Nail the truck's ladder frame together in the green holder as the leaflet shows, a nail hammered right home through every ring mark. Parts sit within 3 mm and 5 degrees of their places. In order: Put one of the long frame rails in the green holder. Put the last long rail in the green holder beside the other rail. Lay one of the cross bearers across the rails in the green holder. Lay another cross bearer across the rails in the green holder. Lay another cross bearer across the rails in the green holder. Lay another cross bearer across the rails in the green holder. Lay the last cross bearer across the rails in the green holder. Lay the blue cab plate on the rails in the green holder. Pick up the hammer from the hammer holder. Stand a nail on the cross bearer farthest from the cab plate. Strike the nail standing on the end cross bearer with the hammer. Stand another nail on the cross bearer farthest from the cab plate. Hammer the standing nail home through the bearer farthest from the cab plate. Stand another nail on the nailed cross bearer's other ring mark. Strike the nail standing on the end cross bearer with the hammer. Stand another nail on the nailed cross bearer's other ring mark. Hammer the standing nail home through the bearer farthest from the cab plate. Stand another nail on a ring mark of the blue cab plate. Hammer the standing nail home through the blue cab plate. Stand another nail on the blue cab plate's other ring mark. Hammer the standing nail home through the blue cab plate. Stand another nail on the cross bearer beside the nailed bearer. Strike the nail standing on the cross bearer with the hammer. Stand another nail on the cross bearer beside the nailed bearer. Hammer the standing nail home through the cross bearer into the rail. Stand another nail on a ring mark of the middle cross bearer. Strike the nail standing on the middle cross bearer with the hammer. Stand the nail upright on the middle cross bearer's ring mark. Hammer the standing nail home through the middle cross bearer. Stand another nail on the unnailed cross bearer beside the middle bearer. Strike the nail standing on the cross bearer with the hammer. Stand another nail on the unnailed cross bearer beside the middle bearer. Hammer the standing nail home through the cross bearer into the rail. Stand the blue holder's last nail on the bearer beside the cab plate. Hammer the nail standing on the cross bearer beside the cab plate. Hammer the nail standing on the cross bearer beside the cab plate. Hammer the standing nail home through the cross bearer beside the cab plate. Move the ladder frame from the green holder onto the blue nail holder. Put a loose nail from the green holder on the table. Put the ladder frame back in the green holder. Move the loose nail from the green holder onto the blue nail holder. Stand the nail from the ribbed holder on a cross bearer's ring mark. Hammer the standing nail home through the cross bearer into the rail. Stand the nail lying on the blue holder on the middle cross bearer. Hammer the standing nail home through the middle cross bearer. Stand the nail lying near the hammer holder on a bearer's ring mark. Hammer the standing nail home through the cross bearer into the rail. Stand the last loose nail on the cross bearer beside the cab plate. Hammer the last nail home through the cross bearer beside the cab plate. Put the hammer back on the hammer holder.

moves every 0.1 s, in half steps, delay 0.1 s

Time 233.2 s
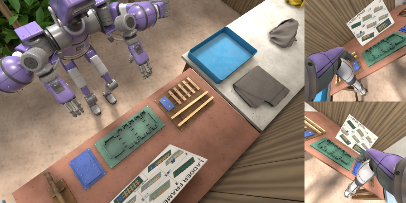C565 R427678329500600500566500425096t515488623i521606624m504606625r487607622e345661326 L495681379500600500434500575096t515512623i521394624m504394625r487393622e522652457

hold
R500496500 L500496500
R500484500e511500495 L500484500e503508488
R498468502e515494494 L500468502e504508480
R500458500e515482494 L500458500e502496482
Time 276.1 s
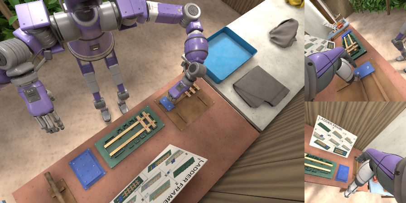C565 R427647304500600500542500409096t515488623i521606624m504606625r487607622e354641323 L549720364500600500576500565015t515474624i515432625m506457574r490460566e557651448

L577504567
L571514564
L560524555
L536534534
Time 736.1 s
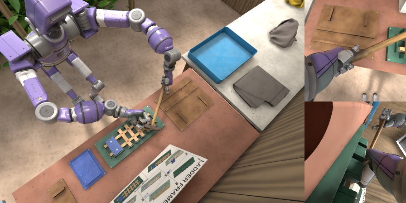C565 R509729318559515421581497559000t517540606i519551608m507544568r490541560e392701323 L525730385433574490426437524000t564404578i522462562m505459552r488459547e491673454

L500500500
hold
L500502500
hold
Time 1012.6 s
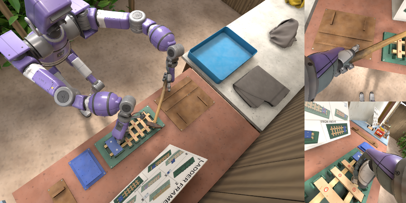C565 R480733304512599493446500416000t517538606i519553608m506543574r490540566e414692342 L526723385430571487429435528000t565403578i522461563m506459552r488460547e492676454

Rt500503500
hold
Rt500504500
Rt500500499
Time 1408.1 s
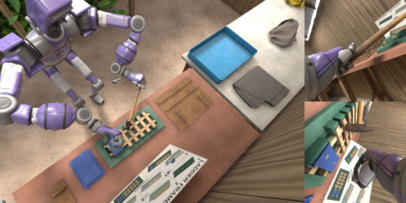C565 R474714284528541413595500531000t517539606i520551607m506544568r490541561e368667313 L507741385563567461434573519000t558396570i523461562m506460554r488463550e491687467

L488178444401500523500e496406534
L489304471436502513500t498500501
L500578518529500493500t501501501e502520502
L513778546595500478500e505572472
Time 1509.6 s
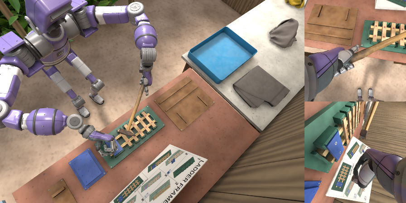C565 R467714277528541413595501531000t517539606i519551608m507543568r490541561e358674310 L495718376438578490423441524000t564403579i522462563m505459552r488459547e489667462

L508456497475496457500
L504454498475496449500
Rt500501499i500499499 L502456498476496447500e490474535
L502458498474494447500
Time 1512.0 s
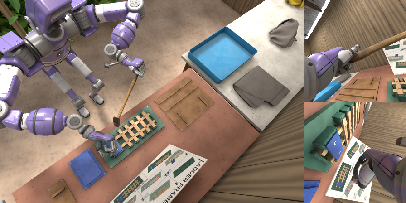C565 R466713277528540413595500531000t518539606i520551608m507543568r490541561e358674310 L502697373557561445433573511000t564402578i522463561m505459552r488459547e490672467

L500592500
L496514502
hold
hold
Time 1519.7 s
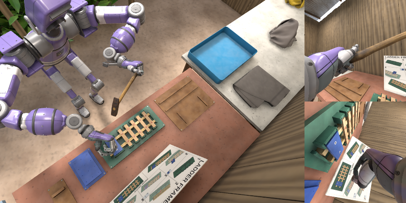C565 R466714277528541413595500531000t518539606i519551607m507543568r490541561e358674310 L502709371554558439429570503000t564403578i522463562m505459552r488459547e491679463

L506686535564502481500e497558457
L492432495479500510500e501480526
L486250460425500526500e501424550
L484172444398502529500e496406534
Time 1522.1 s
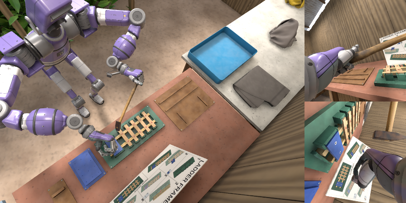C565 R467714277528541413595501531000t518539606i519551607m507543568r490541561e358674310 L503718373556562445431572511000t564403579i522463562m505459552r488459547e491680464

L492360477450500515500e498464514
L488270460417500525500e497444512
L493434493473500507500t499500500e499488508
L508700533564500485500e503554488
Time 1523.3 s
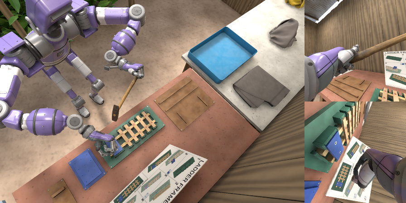C565 R466714277528541413595500531000t518539606i519551607m507543568r490541561e358674310 L501689367551544427425565487000t563402577i522463561m505459552r488459548e490673465

L520828553610500468500e503592456
L513786548598502468500e495590433
L496558514519502494500e499518490
L488326479447500520500e503442549
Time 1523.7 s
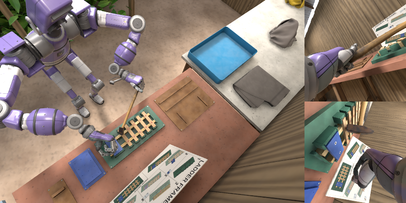C565 R467714277528541413595500531000t518539606i519551607m507543568r490541561e358674310 L504743377562568460437573528000t555393568i523461563m506461555r489465552e491688459

L485196450410500528500e501406550
L483208450409502526500t499501502e494418517
L495436493481500506500t500501501e499484508
L510690533564500481500t502502501e503548488
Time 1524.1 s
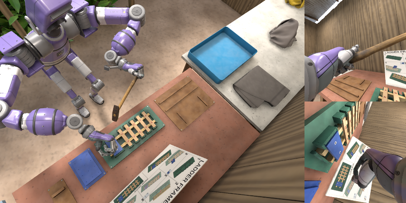C565 R466714277528541413595500531000t518539606i519551607m507543568r490541561e358673310 L501690367551545427425565488000t562402578i522463562m505459552r488459548e490674465

L520822553608500468500e503586456
L515794550600502469500e495590433
L498560514519500494500e499520488
L488330479447500520500e503442547
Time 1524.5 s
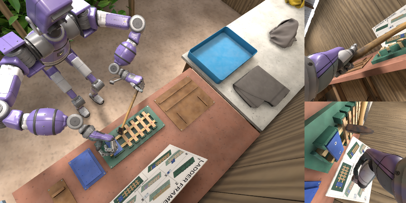C565 R467714277528541413595500531000t518539606i519551607m507543568r490541561e358674310 L504743377561568460437573527000t554393568i523461563m506461555r489465552e491687459

L485200450412500529500e501404548
L483202450407500526500t499501502e497418524
L494436495481500504500t499500501e499486510
L510690533565500479500t501501501e503548488
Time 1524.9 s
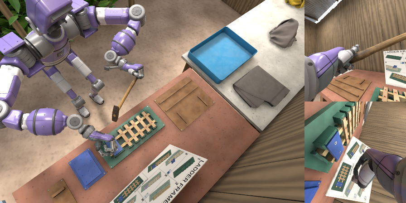C565 R466714277528541413595500531000t518539606i519551607m507543568r490541561e358674310 L501690367551545427425565488000t563403578i522463561m505459552r488459548e491674465

L518828552610500468500e503590456
L513786548596502470500e495590435
L498552514517500496500e499516492
L490326481449498521500e503440547
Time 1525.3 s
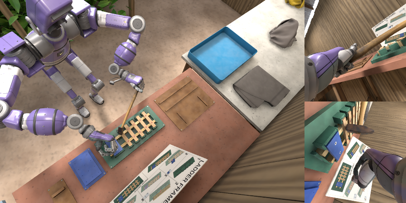C565 R466714277528541413595500531000t518539606i519551607m507543568r490541561e358674310 L503744376561568459438573528000t555393567i523461563m506461555r489465553e491688459

L489200453412500529500e501408550
L483206452407500526500t499501502e496416520
L494436495481500506500t499500501e497482506
L511688531564500481500t501502502e503548488
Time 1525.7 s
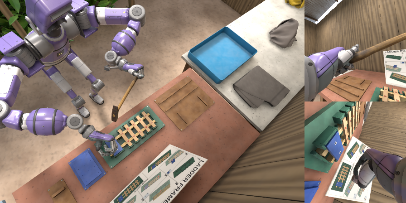C565 R466714277528541413595500531000t518539606i519551607m507543568r490541561e358673310 L501690367552545427426566488000t563402578i522463561m505459552r488459548e490674465

L521822551608500470500e501590452
L513784548596500470500e495588433
L496560516521500494500t501501501e499520490
L488328479447500520500e504442551
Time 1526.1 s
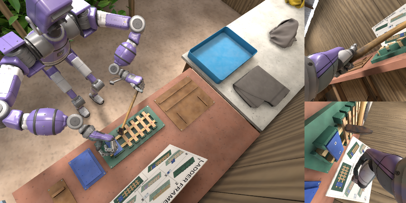C565 R467714277528541413595500531000t518539606i519551607m507543568r490541561e358674310 L504744377562568461437573528000t553393568i523461563m506461555r489465552e491688459

L485198450410502528500e501404550
L483200450407502526500t500502502e495414524
L494438495483500504500e499480508
L510690533565500479500t501502501e503550488
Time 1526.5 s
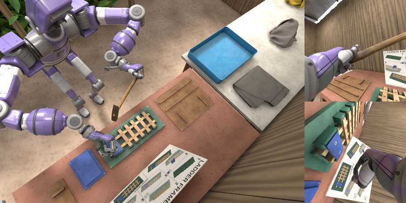C565 R466714277528541413595500531000t518539606i519551607m507543568r490541561e358673310 L501690367551546427425566488000t562402578i522463561m505459552r488459548e490674465

L520824553608500468500e503592456
L513788550598500470500e495590435
L498552514517500496500e499518492
L492354485458500518500e502448540
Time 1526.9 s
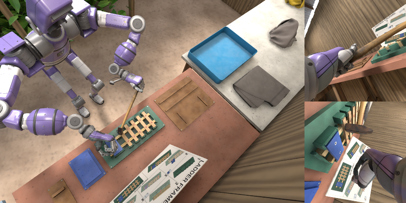C565 R467714277528540413595500531000t518539606i519551607m507543568r490541561e358674310 L504743376561568460437573528000t553393567i523461563m506461555r489464552e491688459

L492340477460500514500e502440534
L493422487483500504500t500501503
Lt501502503
L502496500498500500500t501501501
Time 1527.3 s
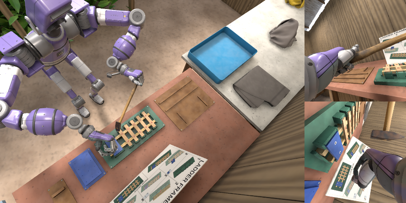C565 R466714277528541413595500531000t518539606i519551607m507543568r490541561e358674310 L502719373556562446432572511000t564404579i522463562m505459552r488459547e491680463

L500498502
hold
L498476496487500505500
L495362475446500516500e498466514
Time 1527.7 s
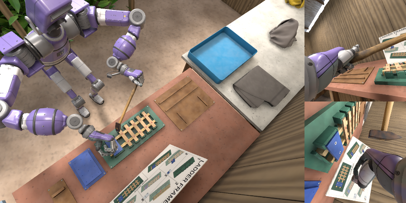C565 R467714277528541413595501531000t518539606i519551607m507543568r490541561e358674310 L502719373557562446432572512000t565404579i522463562m505459552r488459547e491680464

L490280463419500525500e497448512
L495444493477500508500e499488506
L508696533562500483500e503552488
L518828552608500470500e503590456
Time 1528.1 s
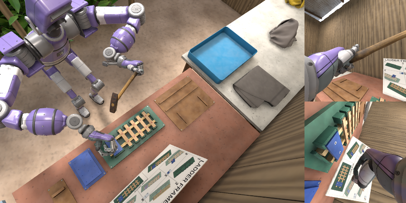C565 R466714277528541413595500531000t518539606i519551607m507543568r490541561e358674310 L501702369553553434428569497000t564403577i522463561m505459552r488459547e491678464

L513792550598500470500e495592433
L498562514521500496500e499520488
L490332479449498521500e503444545
L489202453410498528500e501408546
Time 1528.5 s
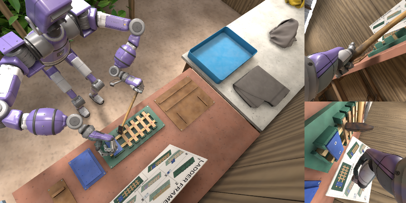C565 R467714277528541413595501531000t518539606i519551607m507543568r490541561e358674310 L503735375558566453434572519000t562400574i522462562m505459552r488460548e491684462

L485206452407500526500t499501503e496416522
L492436495481500506500t498500501e499478508
L510694533567500479500t501501502e503550488
L521826551610500468500e503594456
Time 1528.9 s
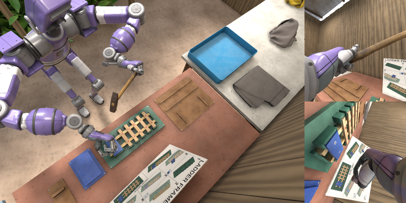C565 R466714277528541413595500531000t518539606i519551607m507543568r490541561e358674310 L501703370553553434427568496000t563402577i522463561m505459552r488459548e491679464

L515788548598502470500e493590433
L498554514519500496500e499516490
L488330479450500519500e503442545
L483198450411500526500e501406546
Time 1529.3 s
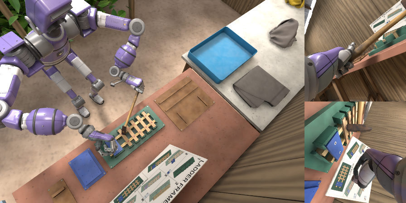C565 R467714277528541413595501531000t518539606i519551607m507543568r490541561e358674310 L504735376559566454434572519000t563400575i522461562m505459552r488460547e491684462

L481202450405502526500t500502502e496414522
L494434495479502506500e499482512
L512692534566500481500t501502501e503552490
L520826553610500468500e501592454
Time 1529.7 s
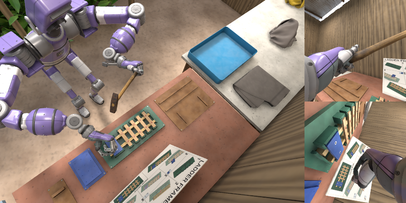C565 R466714277528541413595500531000t518539606i519551607m507543568r490541561e358674310 L501703369553553434427569497000t562402578i522463561m505459552r488459547e491679464

L513792550598502468500e493590431
L498560514519500494500e499520488
L488326479449500521500e504442551
L485202450412500529500e501406546
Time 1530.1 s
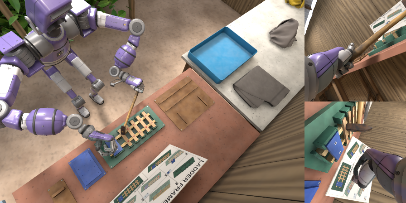C565 R467714277528541413595501531000t518539606i519551607m507543568r490541561e358674310 L504735376559566453434573519000t560399575i522462562m505459552r488460547e491684462

L483202450407502526500t500502502e496416522
L494442497483500504500e499480508
L510694535567500479500t502502501e503550490
L520826553610500468500e501592454
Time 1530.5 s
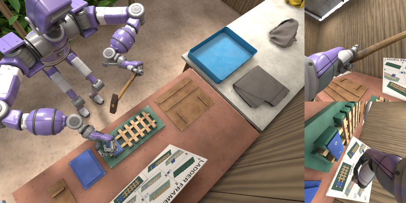C565 R466714277528541413595500531000t518539606i519551607m507543568r490541561e358674310 L501703369553553434428569497000t561402577i522463562m505459552r488459547e491678464

L515792548598500470500e495590433
L498558514519500496500e499516488
L490330481449500521500e503442549
L485198450413500527500e501408548
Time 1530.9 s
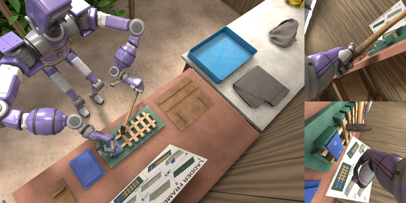C565 R467714277528541413595501531000t518539606i519551607m507543568r490541561e358674310 L503736376559566453434572520000t561399574i522461562m505459552r488460547e491684462

L483200450407500526500t500501503e497416524
L494442497483500504500e499480508
L510694533567500479500t501501502e503550488
L520826553608500468500e501590452
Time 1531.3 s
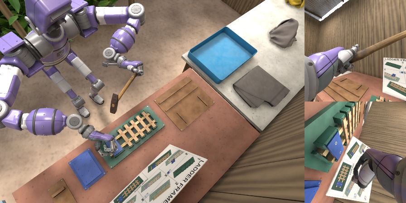C565 R466714277528541413595500531000t518539606i519551607m507543568r490541561e358673310 L501703369553553435428569497000t564402578i522462562m505459552r488459547e491679464

L515788550596500470500e495590435
L499550512517500496500e499518492
L488326479449500521500e504440551
L485196450410502528500e501404550
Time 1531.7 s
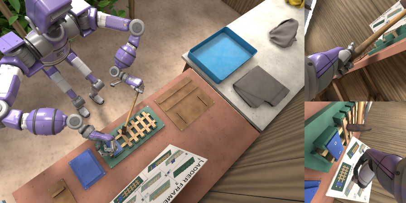C565 R467714277528541413595501531000t518539606i519551607m507543568r490541561e358674310 L504736376559566454434573519000t562399574i522461562m505459552r488461547e491684462

L481202450407502526500t501502502e496414522
L494434495481500504500e499478508
L510690533564500481500t501502501e502548484
L520824553608500470500e501592454
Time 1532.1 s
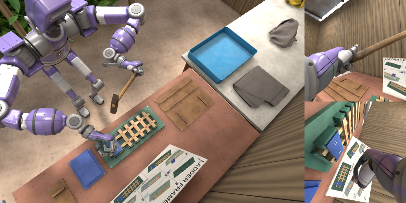C565 R466714277528541413595500531000t518539606i519551607m507543568r490541561e358674310 L501703369553553434428569497000t563402578i522462562m505459552r488459547e491678464

L513790550598502470500e493592433
L499550512517500494500e499518490
L492354485458498516500e504450541
L494336479460500514500e504438541
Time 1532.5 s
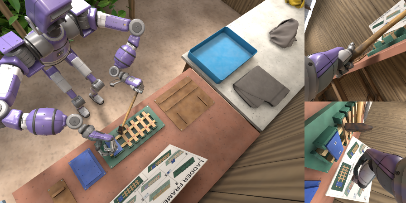C565 R466714277528541413595500531000t518539606i519551607m507543568r490541561e358674310 L503736375559566453435573520000t561399574i522462562m505459553r488460548e491684462

L495424489483502504500t500502502
L498490500t501502502
hold
L498474496490500503500
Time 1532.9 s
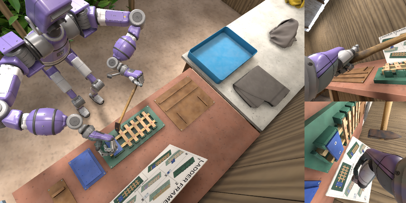C565 R467714277528541413595501531000t518539606i519551607m507543568r490541561e358673310 L502720373557562445432572512000t563403578i522463562m505459552r488459548e491681463

L494360477448498516500e498466514
L490280465421500526500e496446514
L495444493477500508500e499486506
L508694533562500483500e503552488
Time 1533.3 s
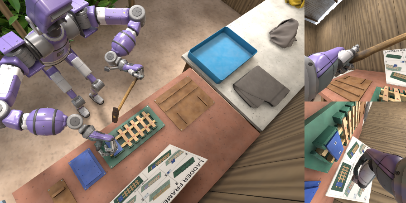C565 R467714277528541413595500531000t518539606i519551607m507543568r490541561e358674310 L501691367552546428426566489000t563403578i522463561m505459552r488459548e491674465

L521822551606500469500e501588452
L513790550598500472500e493592431
L499552512517500496500e499518490
L490334481450498519500e505442547
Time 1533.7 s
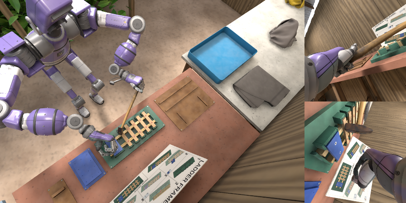C565 R467714277528541413595500531000t518539606i519551607m507543568r490541561e358673310 L503744376561568459437573528000t555394567i523461563m506461555r489464553e491688458

L489202455412498529500e501408548
L483208452409500526500t499501502e497422524
L494444495483502504500t499500501e499484510
L511688531564500481500t501501502e503546488
